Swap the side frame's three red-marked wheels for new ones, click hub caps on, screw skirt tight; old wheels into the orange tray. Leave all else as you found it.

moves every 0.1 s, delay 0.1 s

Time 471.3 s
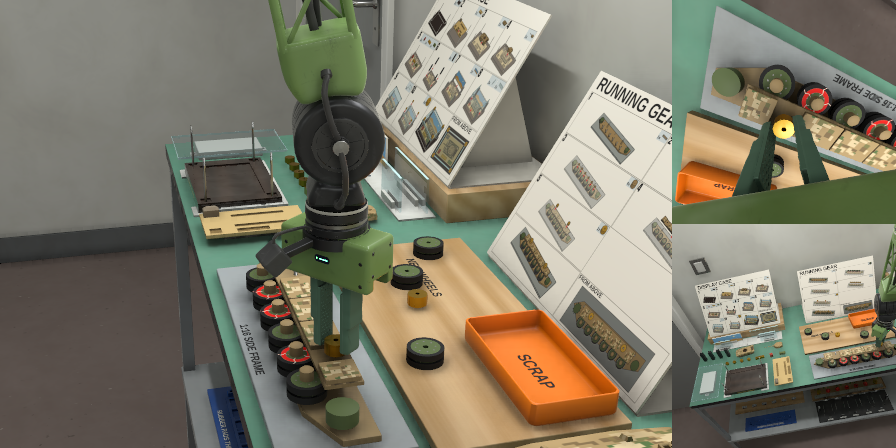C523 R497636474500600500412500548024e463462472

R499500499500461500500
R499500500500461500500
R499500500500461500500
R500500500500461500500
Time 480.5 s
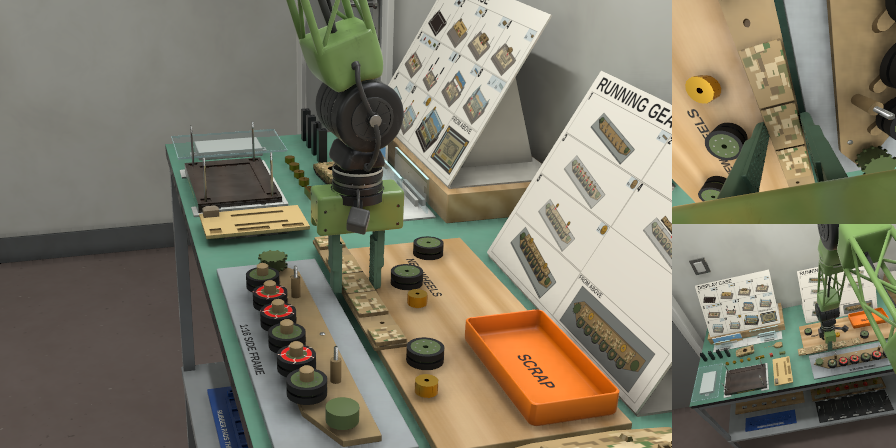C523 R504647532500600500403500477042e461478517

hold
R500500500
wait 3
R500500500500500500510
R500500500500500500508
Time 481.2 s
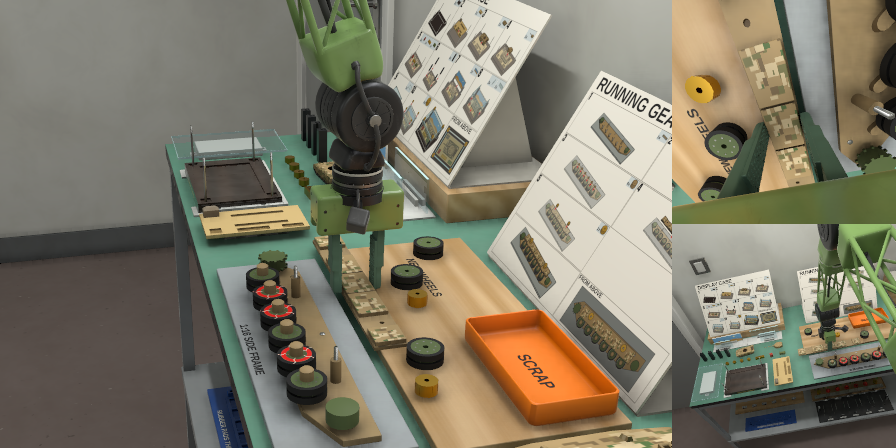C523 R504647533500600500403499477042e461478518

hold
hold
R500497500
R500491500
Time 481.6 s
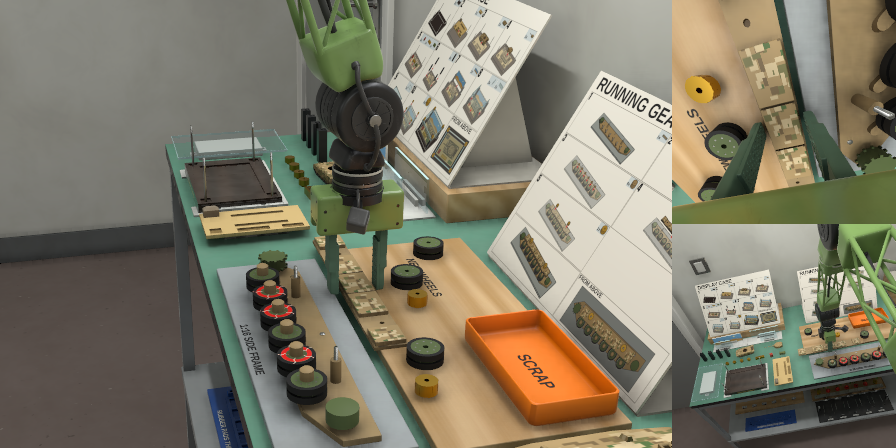C523 R504647533499600500403499477050e461477517

R500482499500501499500
R499473496
R496469489500500500500
R492475476
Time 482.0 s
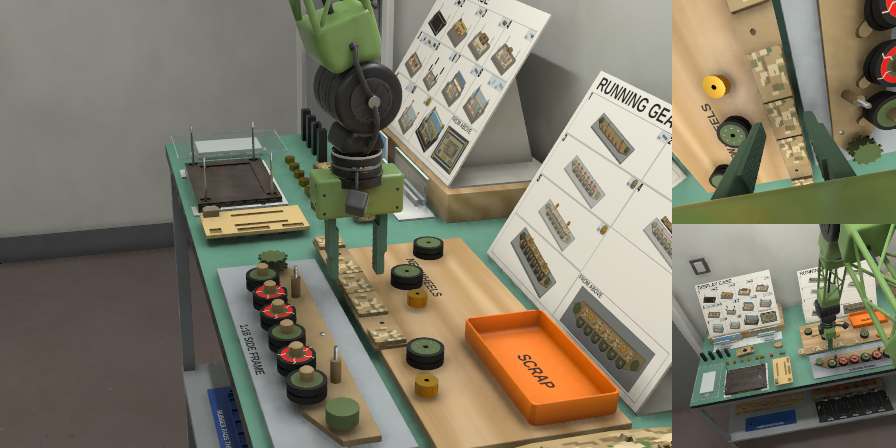C523 R504638531500600500403500477050e457468515

R489483465
R487492458
R485497454
R485500453
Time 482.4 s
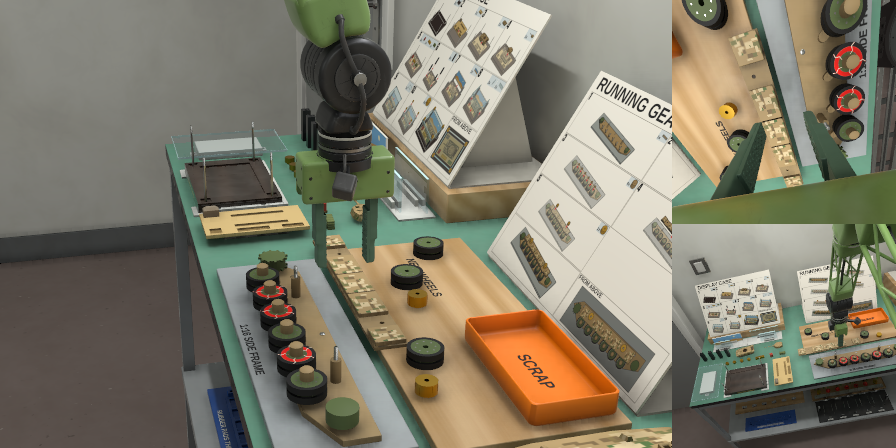C523 R498632515500600500403500477050e457460502

R485500453
R484500453
R485501454
R486502456
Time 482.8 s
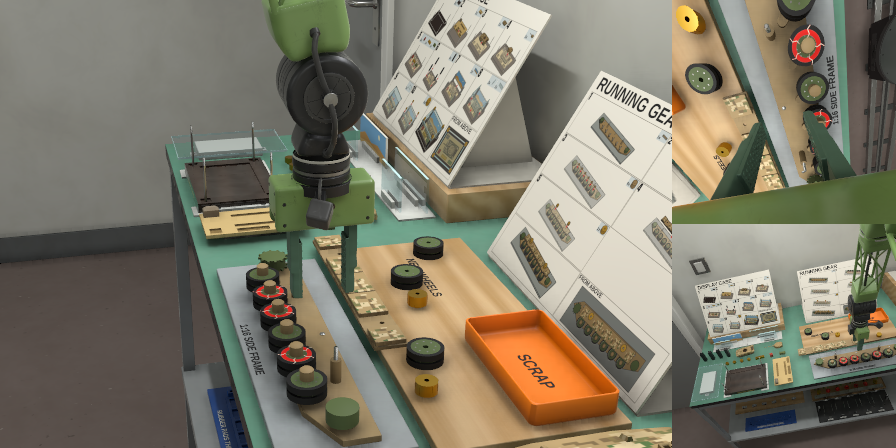C523 R491631494500600500403500477050e459457487

R487503462
R490505472
R494507483
R498507492
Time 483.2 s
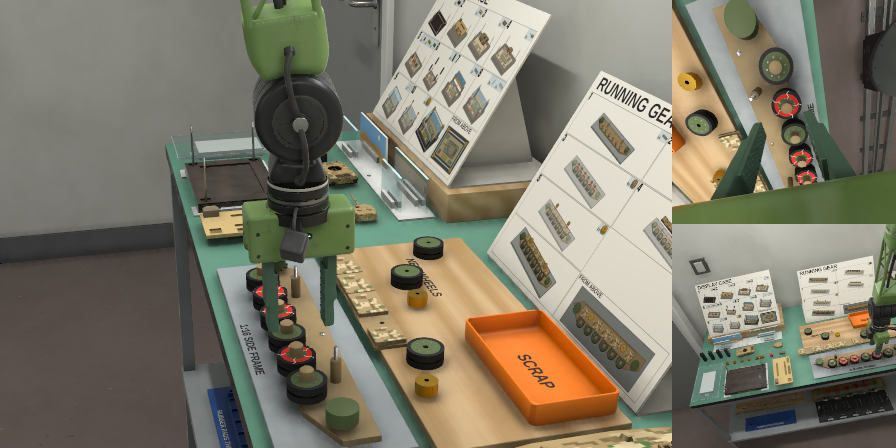C523 R487633480500600500403500477050e460457478

R499505496
hold
hold
hold
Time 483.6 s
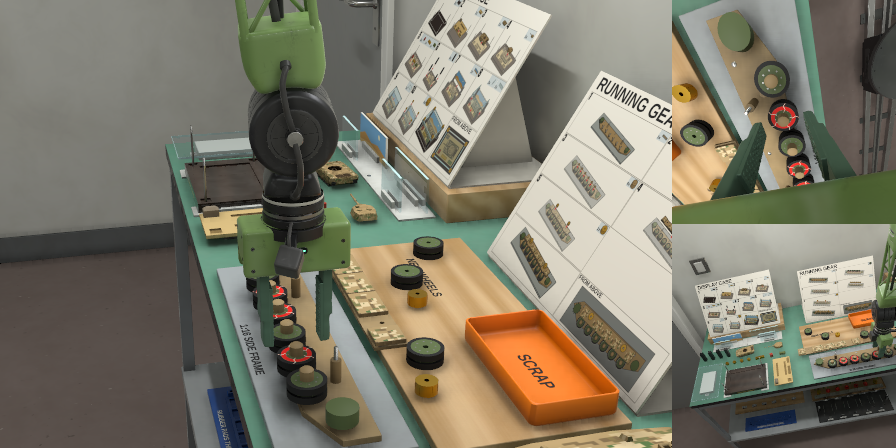C523 R486635478500600500403500477050e461459476

hold
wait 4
R500500500500500500475
hold
hold
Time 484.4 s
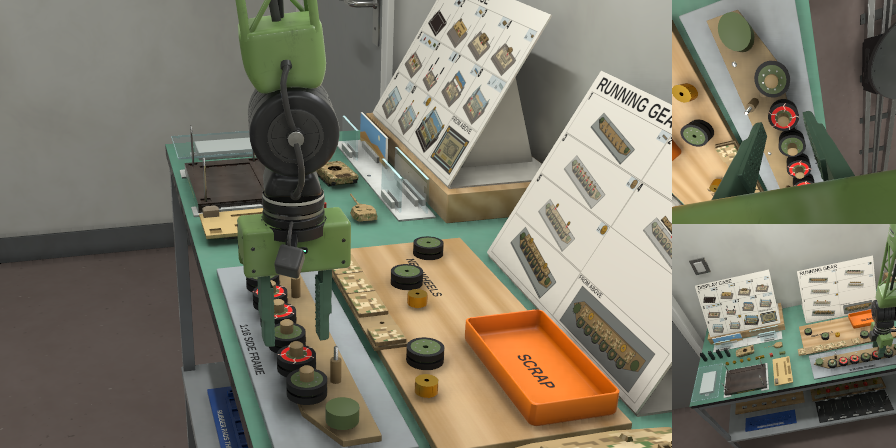C523 R486635478500600500403500477044e461459476

hold
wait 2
R500501500
R500506500
R501510500
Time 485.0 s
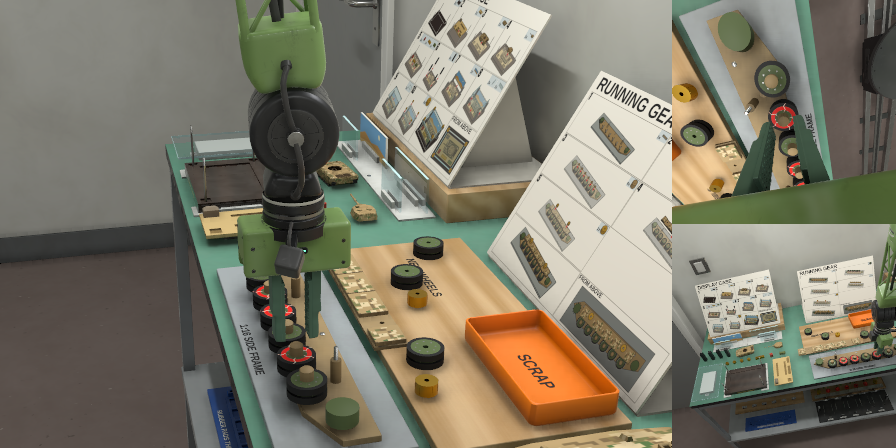C523 R486635478500600500403500477025e461460476

R501510500
R500508500
R500506500
R500505500
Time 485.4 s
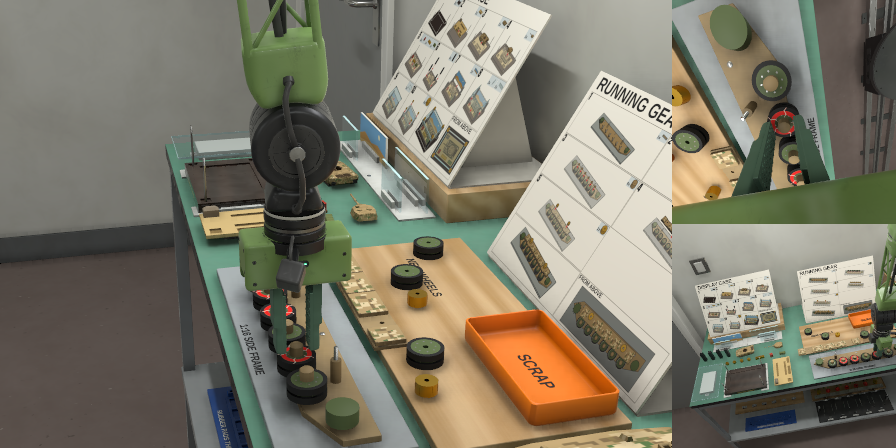C523 R486639478500600500403500477025e463463476

hold
hold
R500500500500500500475
hold
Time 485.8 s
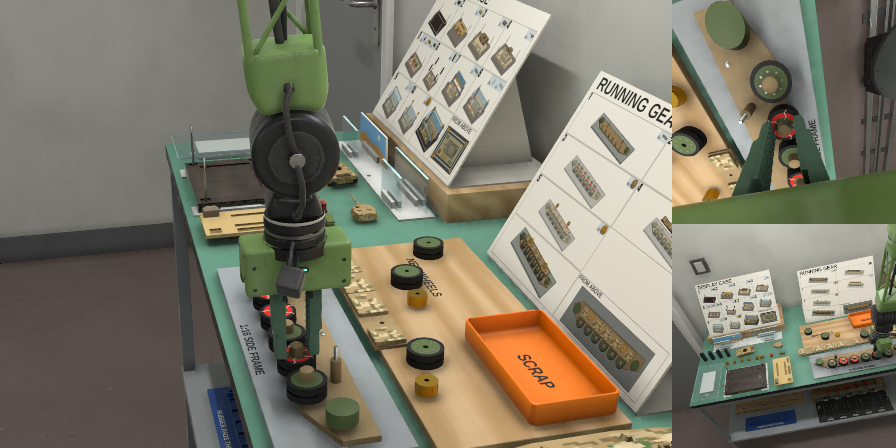C523 R486640478500600500403500477025e463464476

hold
hold
hold
R500494500
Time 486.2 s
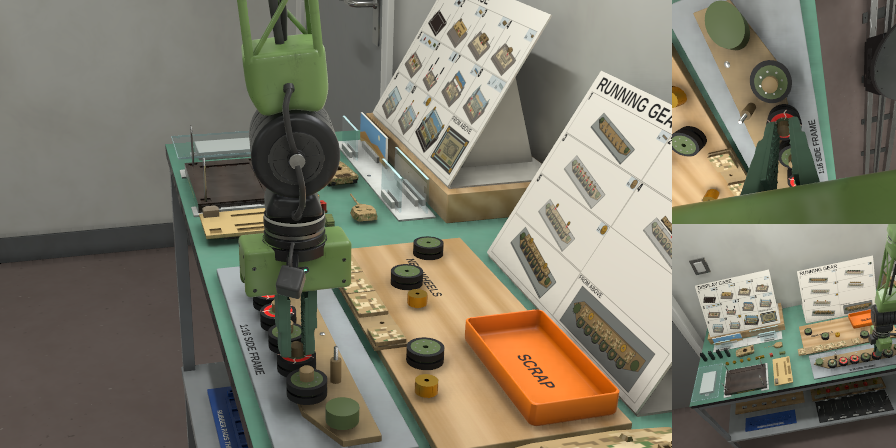C523 R486641478500600500403500477014e463464476

R500487500
R506483497
R516486492
R528491485
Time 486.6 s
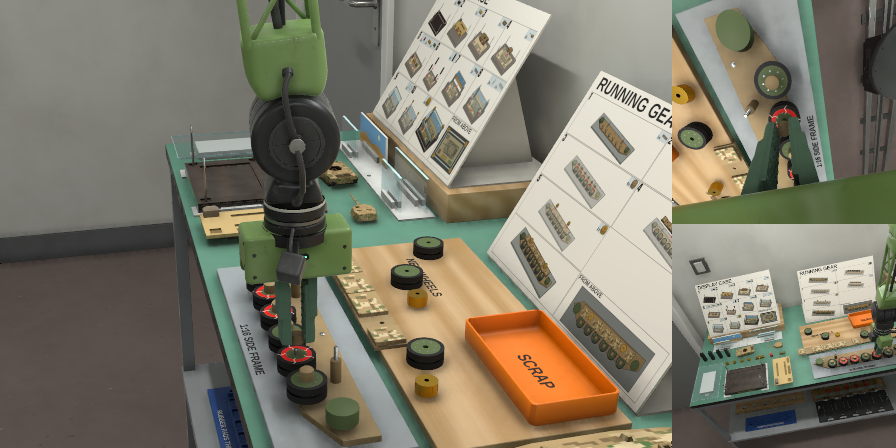C523 R488635477500600500403500477014e461459474

R538495480
R543498477
R545499475
R545502475
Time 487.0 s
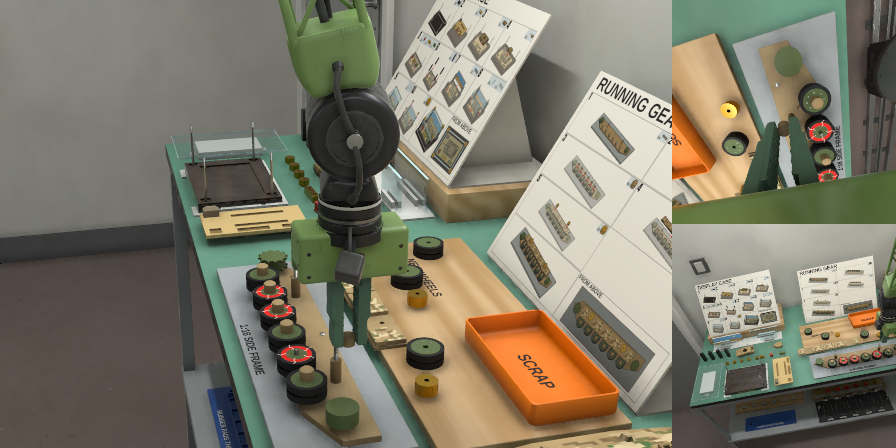C523 R505633468500600500403500477014e463463466

R544507476
R536515481
R524524487
R513528494
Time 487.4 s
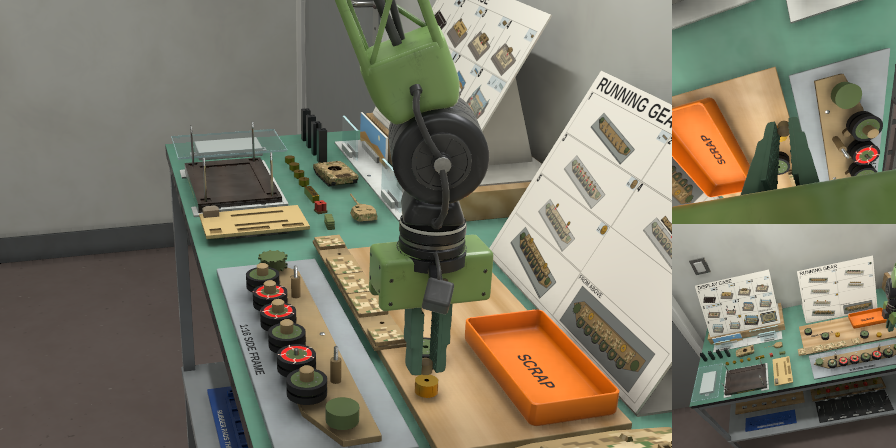C523 R522638458500600500403500477014e468474459

R505526498
R500518500
R499511500
R500505500
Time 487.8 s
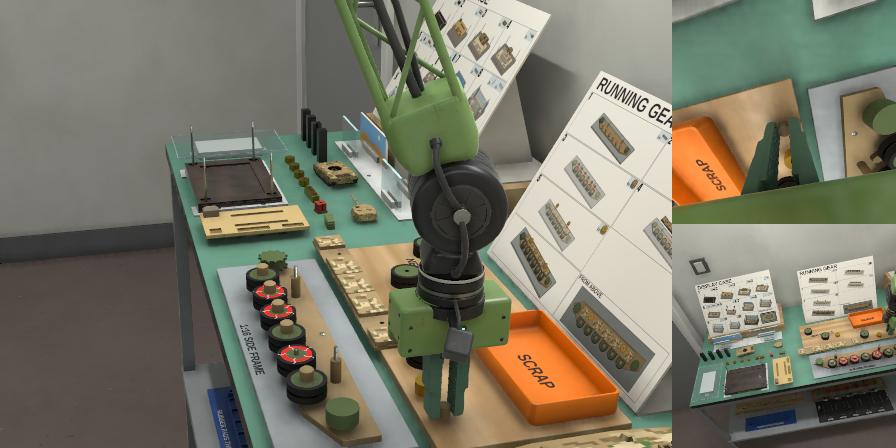C523 R524647457500600500403500477014e471482459

R500501500
hold
hold
R500500500500499500511
hold
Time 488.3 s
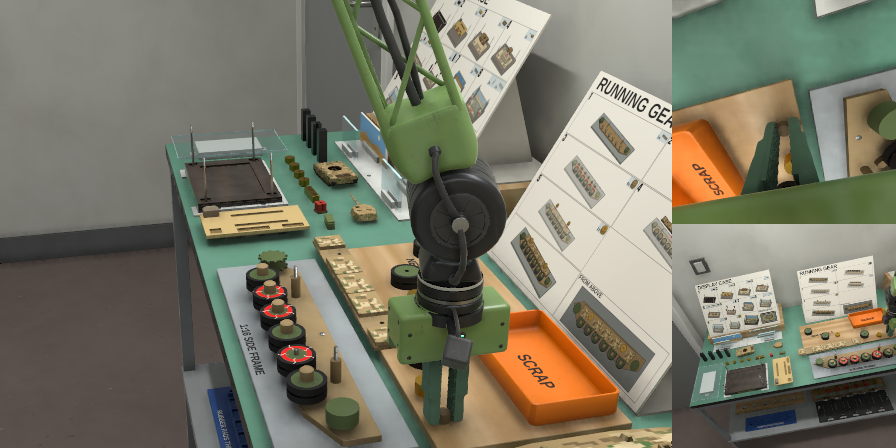C523 R524648457500600500403500477014e471482459

hold
hold
R500498500
R500491500
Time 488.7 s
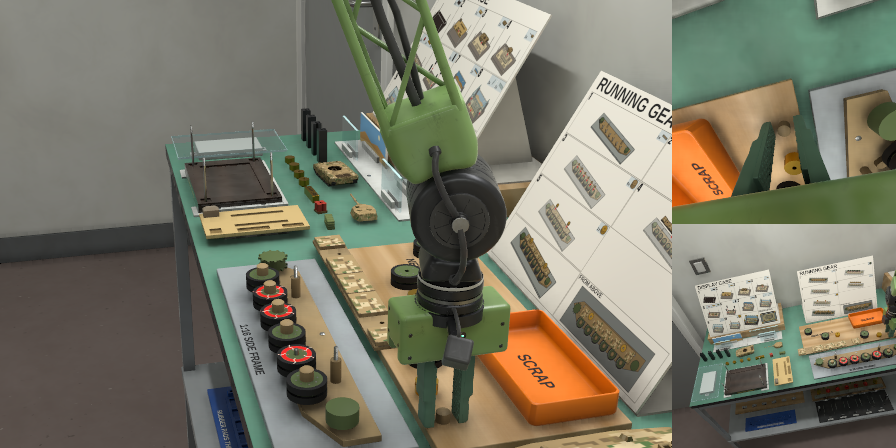C523 R524648457500600500403500476025e471482459

R499482501
R496474504
R491471509
R483476518
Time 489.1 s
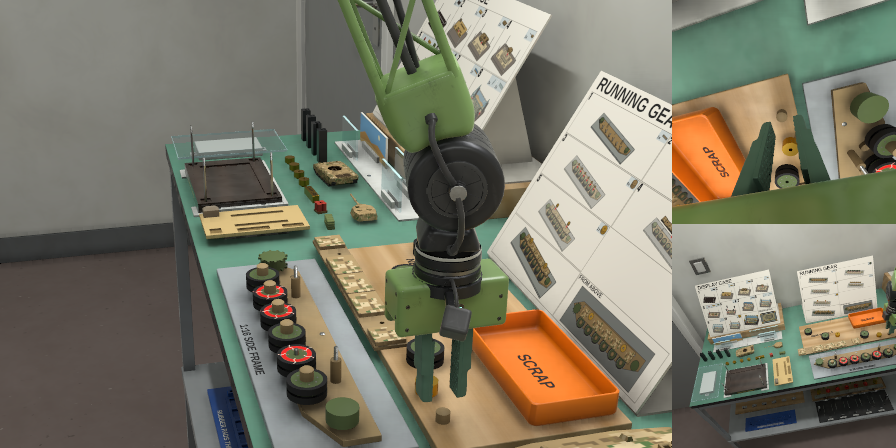C523 R522638459500600500403500476025e468472460

R475485527
R469493532
R466498535
R465499536
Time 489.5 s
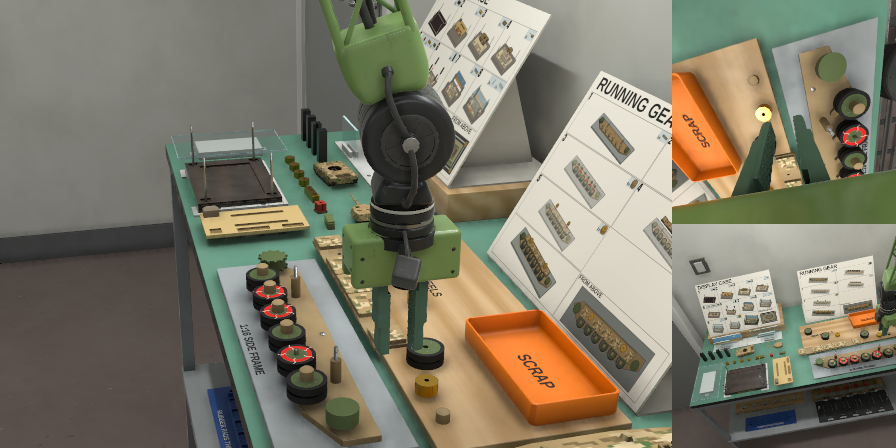C523 R509633473501600500403501476025e464464471

R465500536
R465500536
R466500536
R466500536
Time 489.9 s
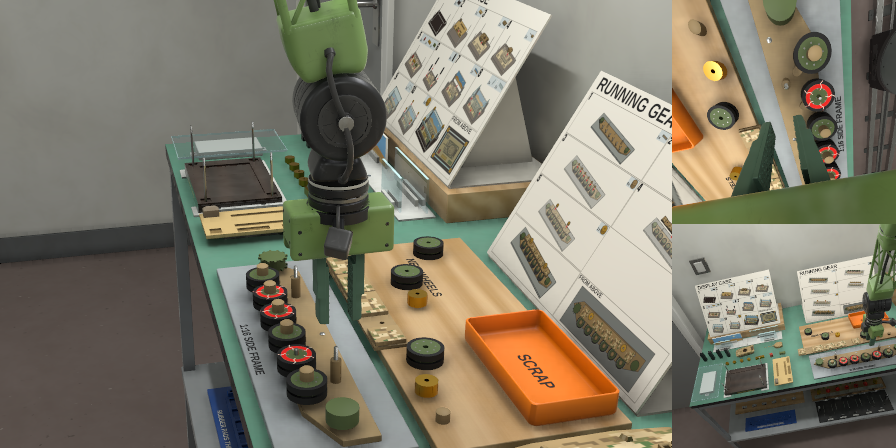C523 R496633487501600500403500476025e461460481

R467502534
R471505529
R478508523
R487513513
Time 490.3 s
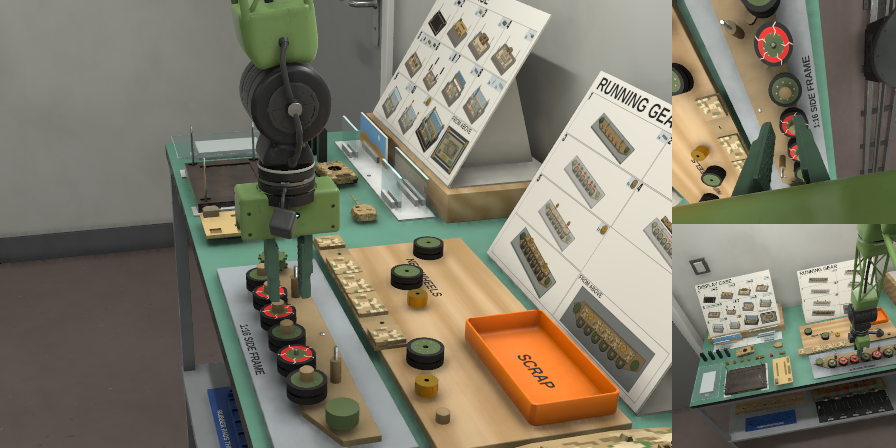C523 R481635502500600500403500476025e458459497

R495515505
R499511501
R500506501
hold
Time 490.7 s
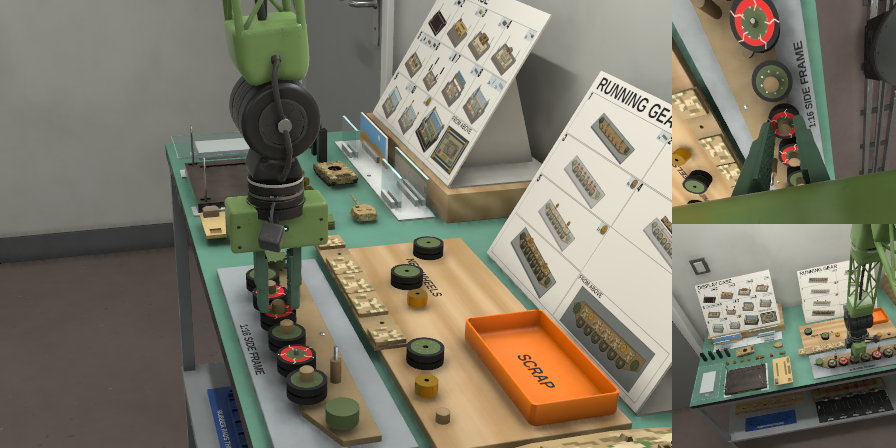C523 R480640503500600500403500476025e460463499

hold
hold
R500500500500500500475
hold
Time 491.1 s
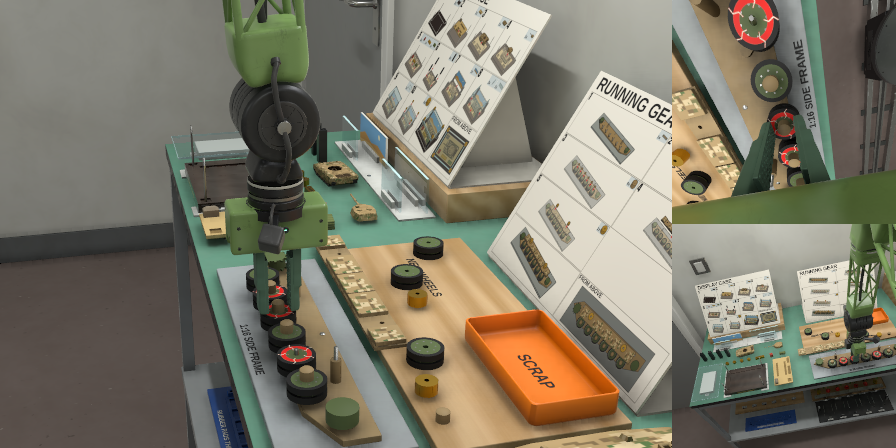C523 R480640503500600500403500476025e460463499

hold
R500500500
hold
R500495500
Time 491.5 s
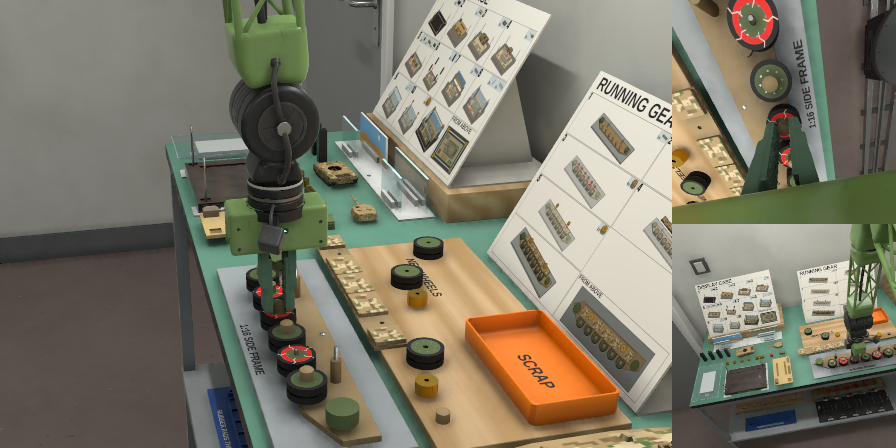C523 R480640503500600500403500476014e460463499

R500488500
R505484500
R513486501
R525490503
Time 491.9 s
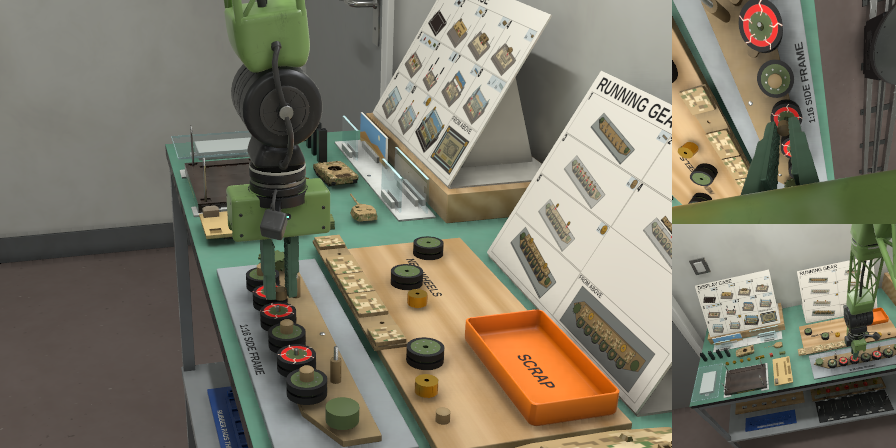C523 R483635504500600500403500476014e458459498

R537494504
R544497504
R547499505
R548500505
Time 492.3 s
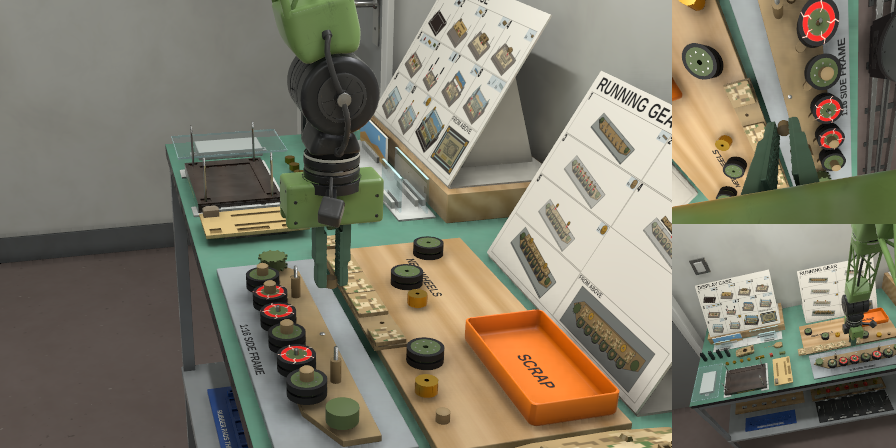C523 R501633505500600500403500476014e460462497

R548501505
R546505504
R542509504
R529518503
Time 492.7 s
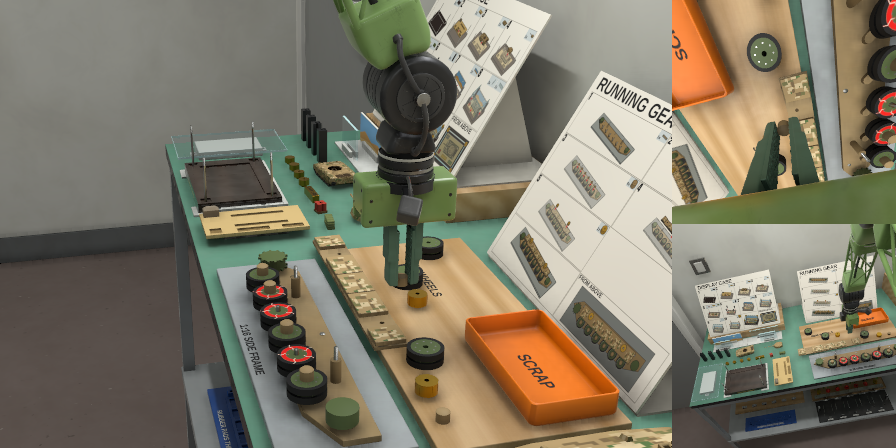C523 R521635507499600500403499476014e464472496

R516525502
R506526501
R502522500
R500516500
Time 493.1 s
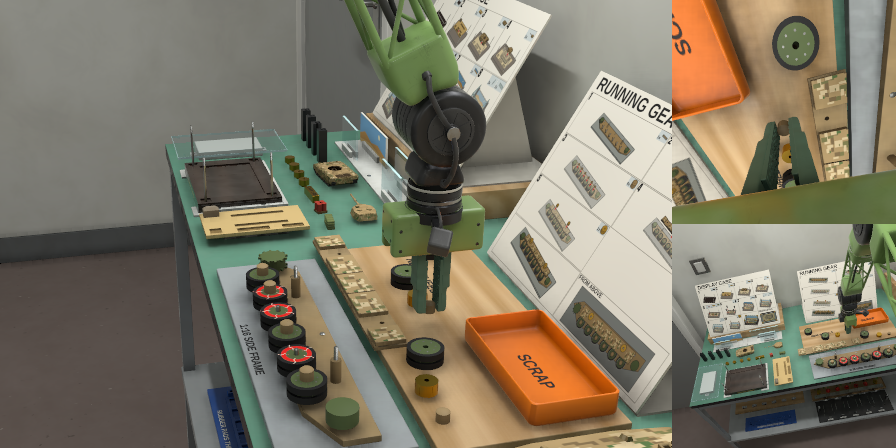C523 R526645508500600500403500476014e468482496

R499509500
R499504500
R500501500
hold
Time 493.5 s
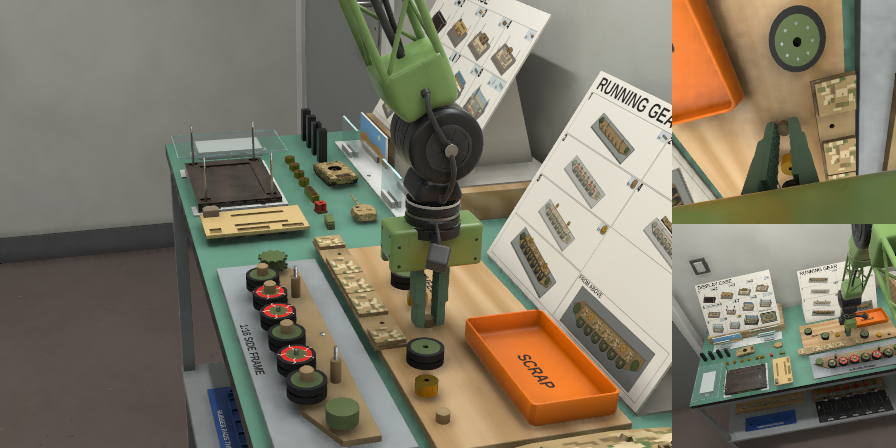C523 R525648508500600500403500476014e469484497

hold
R500500500500501500511
hold
hold
hold
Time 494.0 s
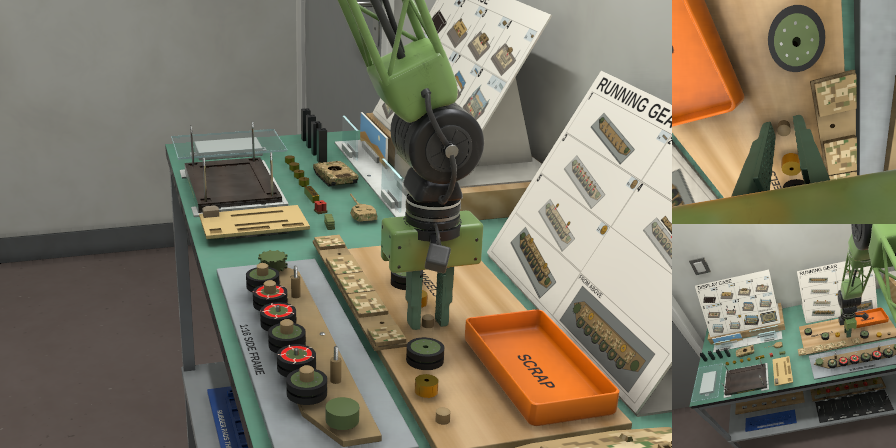C523 R525648508500600500403500477025e469484497

hold
R500495500
R500488500
R498479501
R494472501
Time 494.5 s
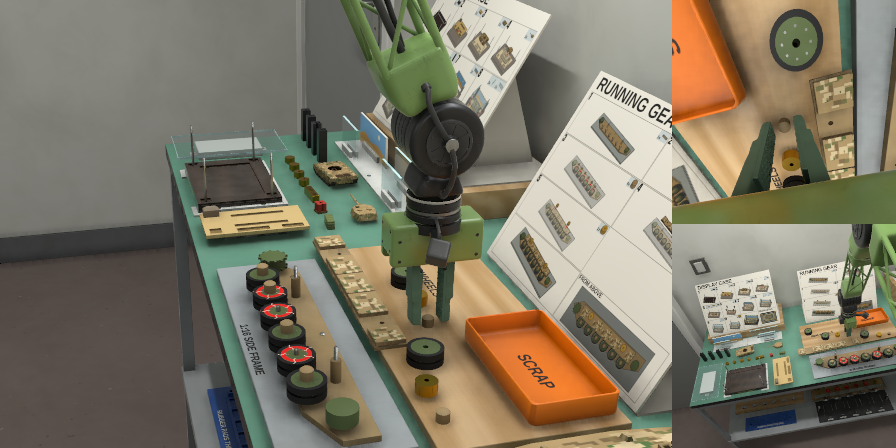C523 R526645508500600500403500477025e468482496

R484473502
R471479504
R462488507
R456495507
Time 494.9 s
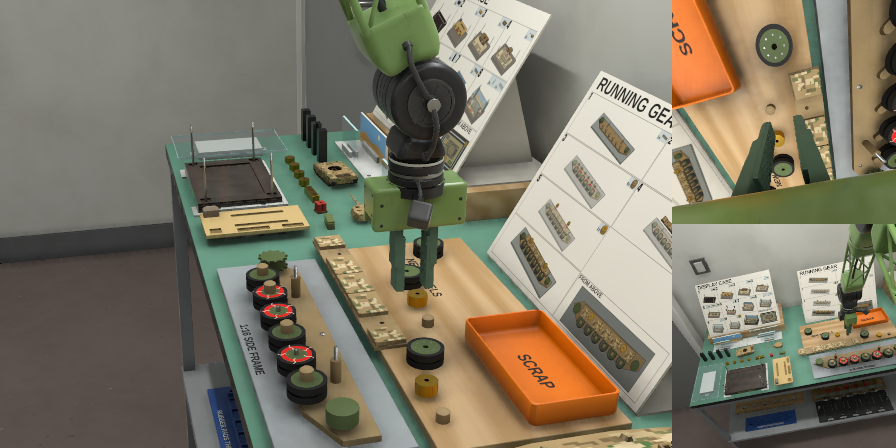C523 R516634509500600500403500477025e462467498

R453499507
R452500508
R452500508
R453501508
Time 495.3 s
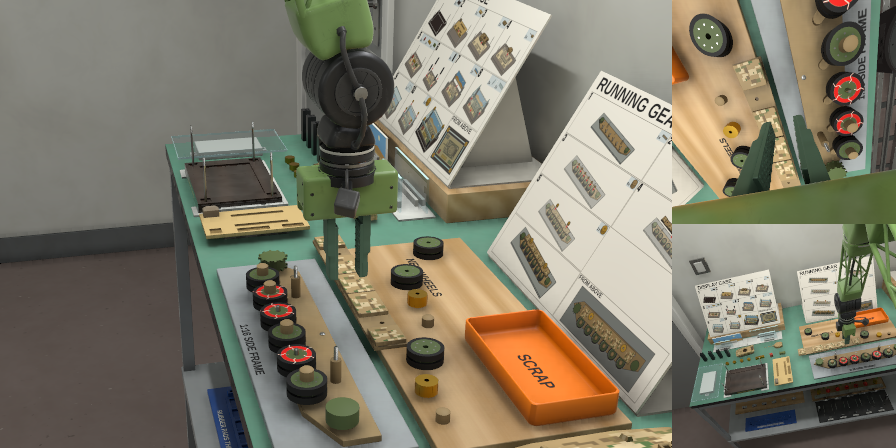C523 R495633513501600500403501477025e457460504

R459503507
R466506505
R478511503
R490515502
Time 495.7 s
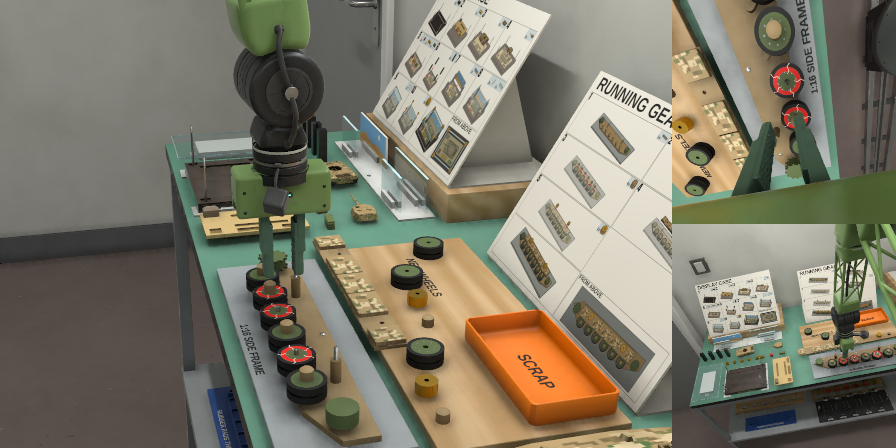C523 R480635515501600500403501477025e455459508

R497513500
R500509500
R500504500
hold
